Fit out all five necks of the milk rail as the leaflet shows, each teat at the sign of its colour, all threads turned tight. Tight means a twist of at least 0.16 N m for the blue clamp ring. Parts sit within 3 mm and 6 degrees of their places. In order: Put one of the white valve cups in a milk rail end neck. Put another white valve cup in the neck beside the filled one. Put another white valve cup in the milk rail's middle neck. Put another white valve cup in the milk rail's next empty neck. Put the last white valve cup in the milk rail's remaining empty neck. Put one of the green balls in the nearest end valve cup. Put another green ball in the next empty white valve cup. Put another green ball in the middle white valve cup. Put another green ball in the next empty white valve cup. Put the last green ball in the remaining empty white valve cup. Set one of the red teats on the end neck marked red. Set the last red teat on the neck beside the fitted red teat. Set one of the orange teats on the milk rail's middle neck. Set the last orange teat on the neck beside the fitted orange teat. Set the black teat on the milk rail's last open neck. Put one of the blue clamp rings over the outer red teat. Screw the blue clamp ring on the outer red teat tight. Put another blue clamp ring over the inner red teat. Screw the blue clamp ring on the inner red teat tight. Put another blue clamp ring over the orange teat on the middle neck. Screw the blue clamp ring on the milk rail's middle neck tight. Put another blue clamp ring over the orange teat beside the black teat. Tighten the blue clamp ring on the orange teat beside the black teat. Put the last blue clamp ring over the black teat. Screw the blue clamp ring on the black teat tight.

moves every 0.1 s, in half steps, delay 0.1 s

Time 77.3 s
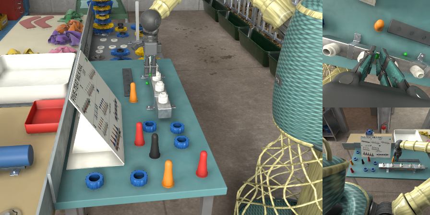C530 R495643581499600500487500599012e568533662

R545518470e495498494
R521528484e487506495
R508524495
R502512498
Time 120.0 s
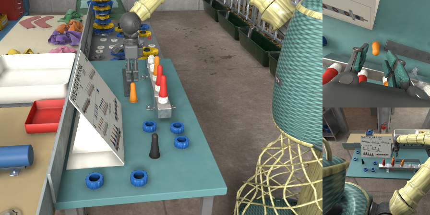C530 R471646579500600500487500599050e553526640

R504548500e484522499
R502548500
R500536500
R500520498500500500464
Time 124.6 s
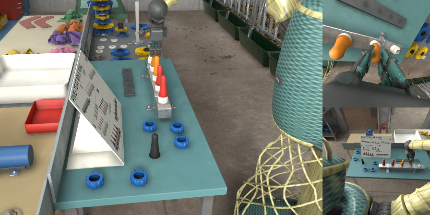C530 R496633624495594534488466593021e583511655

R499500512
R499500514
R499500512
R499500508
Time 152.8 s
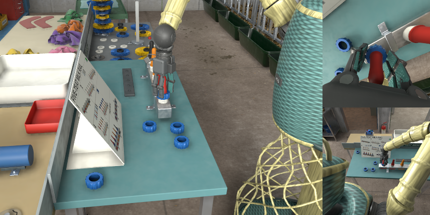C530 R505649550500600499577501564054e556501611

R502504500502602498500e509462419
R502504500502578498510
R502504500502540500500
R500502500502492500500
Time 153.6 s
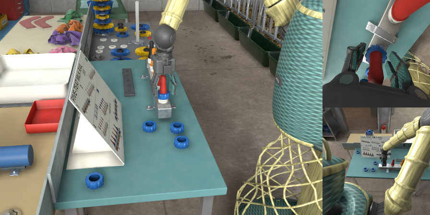C530 R505650550500600500582500557064e556501611

R500500498500390500500e487552576
R500500500500390500500
R500502500500392500500e490552563
R500500498500392500500
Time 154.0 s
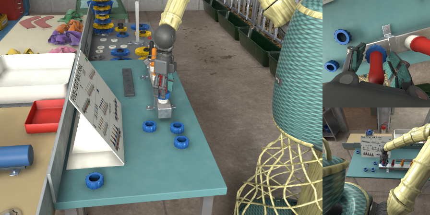C530 R505650550500600500522500598064e553512626

R500500500500392500500e492548549
R500500500500394500500
R500500500500396500500e496542543
R500500498500396500500
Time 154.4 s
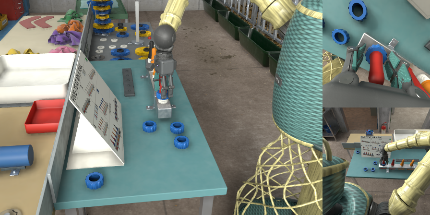C530 R505650550500600500435500576064e552522636

R500500498500396500500e495538531
R500500498500396500500
R502500500500398500500e496534526
R500500500500398500500
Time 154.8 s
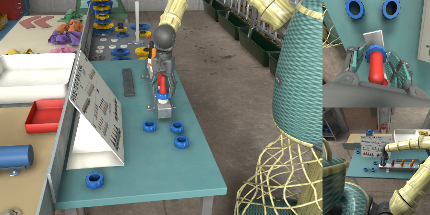C530 R505649550500600500400500507064e551530642

R500500500500396500500e496532522
R500500498500398500500
R500500500500398500500e498530518
R500500500500396500500
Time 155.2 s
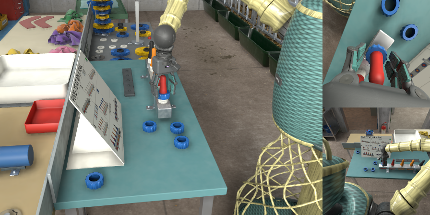C530 R505650550500600500419500442064e550536646

R502500500500396498500e497528516
R502500498500398500500
R500500498498400500500e499524514
R500500500500404500485
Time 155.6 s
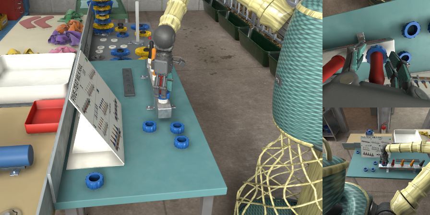C530 R505650550500600500485500401064e550542650

R500500500500436500500
R500500498500478500500e498508502
R500500500500530500500
R500500500500572500500e501488494
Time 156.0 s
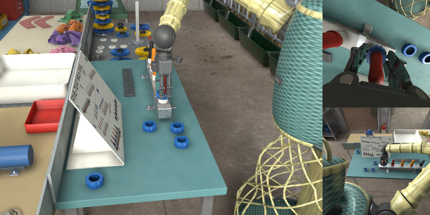C530 R505650550500600500519500402053e550543650

R500500500502596500495
R500500500500602500500e501480486
R500500500500604500500
R500500500502604500500e501476484
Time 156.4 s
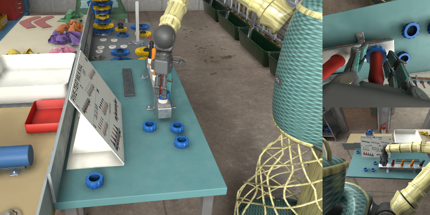C530 R505650550500600500441500419053e550538647

R500500500502604500500
R500500500500604500500e502472482
R500500500500602500500
R500500500502604498500e500472478
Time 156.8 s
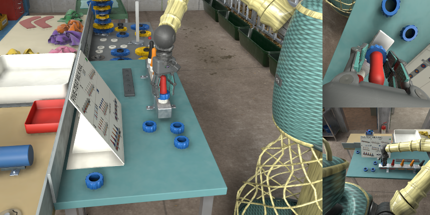C530 R505650550500600500403499476053e551532644

R500500500502604498500
R500500500500602500500e504468476
R500500500500604500500
R500500500500604498500e503466470
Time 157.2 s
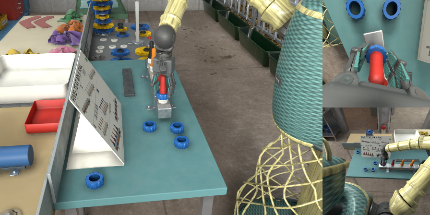C530 R505650550499600500415500552053e552525638

R500500500502604498500e501468468
R500500500502606498500
R502500500500606500500e506460459
R502500500500608500500
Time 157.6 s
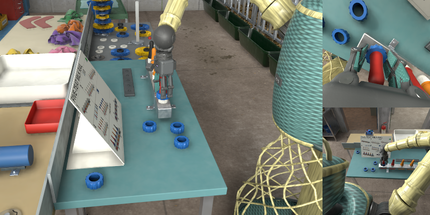C530 R505650550500600500479500598053e553516630

R502500500500608500500e507456449
R502502500502608500500
R502502500502608500500e508452435
R502502500502608500500
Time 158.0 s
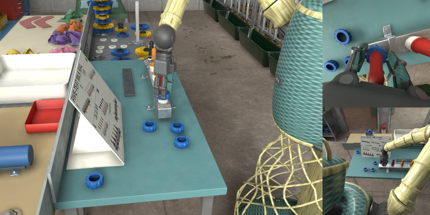C530 R505650550500600500558500581053e554506618

R502502500500608498500e509454423
R502502500502604498500e509458423
R502502500502584500500
R502500500502546500500
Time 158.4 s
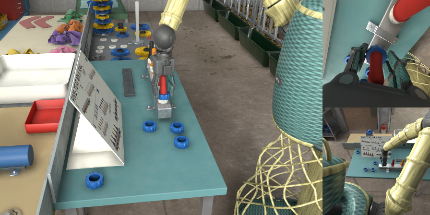C530 R505650550499600499600501509053e557497602

hold
hold
R502500500502500498510
R502500500502494498500e495506511
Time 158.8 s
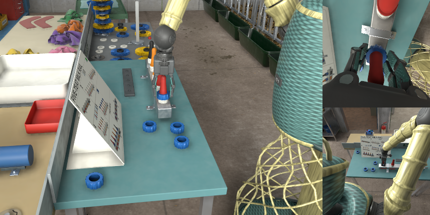C530 R505650550500600500600500502054e557496599

R500500498500458500500e494518539
R500500500498420500500
R500500502500402500500e489542575
R498500500500394500500
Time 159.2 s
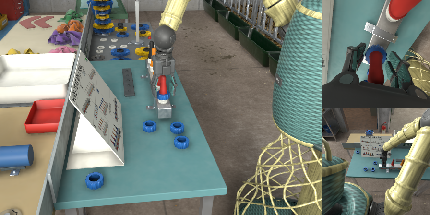C530 R505650550500600500591500542063e555502612

R500500498500392500500e489550573
R500500498500392500500
R500500500498392500500e492550561
R500500500498392500500e491552557
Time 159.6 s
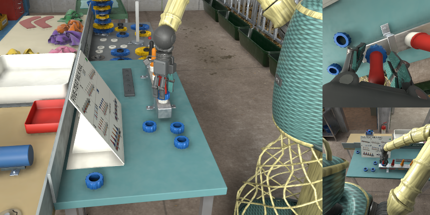C530 R505650550500600500530500596063e553513626

R500500500500392500500e492546549
R500500500500392500500
R500500500500396500500e495540537
R500500500500396500500
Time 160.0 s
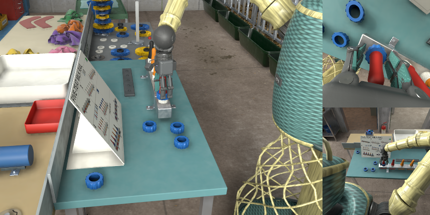C530 R505650550500600500449500586063e552523636

R502502500500396500500e495538531
R500500498498398500500
R500500498498396500500e496534526
R500498498500396500500e496532524
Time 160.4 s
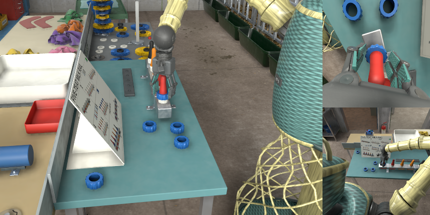C530 R505650550500600500403500525063e551530642

R502500500500396500500
R500500500500398500500e498528520
R500500498500398500500
R500500500500398500500e497528516
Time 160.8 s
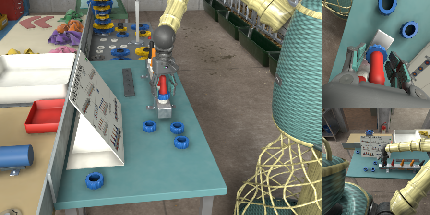C530 R505650550500600500415500448063e550537646

R500500500498396500500
R502500500498396500500e499526514
R502500498500400500500
R500500498500400500500e497522510
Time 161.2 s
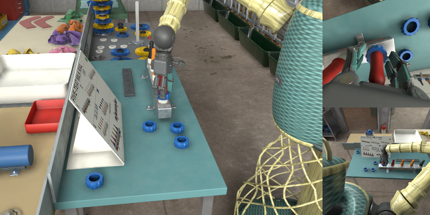C530 R505650550500600500478500403063e550542649

R498498500500422500486
R500500502500460500500
R502500498500508500500
R500502500500556500500e502492496
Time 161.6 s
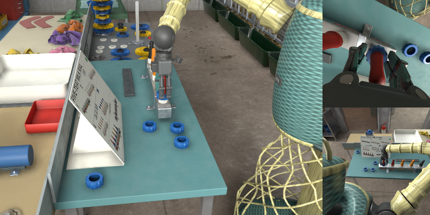C530 R505650550500600500522500402054e549543650

R500502500500588500500e501486494
R500502500502600500493e501478490
R500502500502604500504e501478488
R500502500502604500500
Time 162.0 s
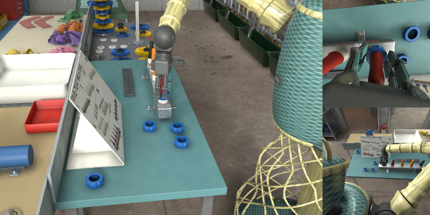C530 R505650550500600500448500415054e550540648

R500502500502604500500e501474484
R500502500502604500500
R500502500502604500500e500474482
R500502500502602500500
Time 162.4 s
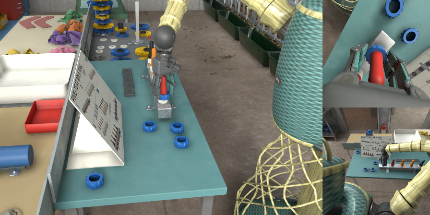C530 R505650550500600500403499478054e550534645

R500502500502602498500e500472478
R500502500502602498500
R500502500500604498500e502468474
R500502500500604498500e502470474
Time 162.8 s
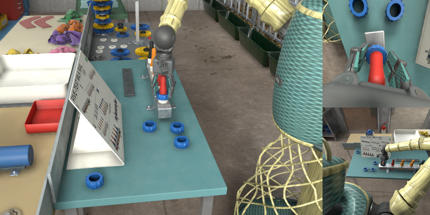C530 R505650550500600500411500545054e551527640

R500502500500604498500e503468472
R500502500500604498500e503466468
R500502500502602498500e503464466
R500502500502606500500
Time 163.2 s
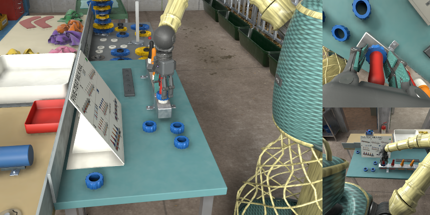C530 R505650550500600500469500595054e552519632

R500502500502608500500e506456453
R500502500502608500500
R500502500502608500500e507454441
R502502500502608500500
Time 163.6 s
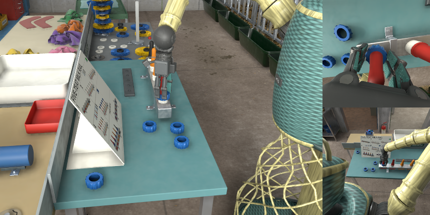C530 R505650550500600500549500587054e554509621

R502502500502608500500e507452429
R502502500502604500500
R502502500502598498510e509460425
R502502500502568498500
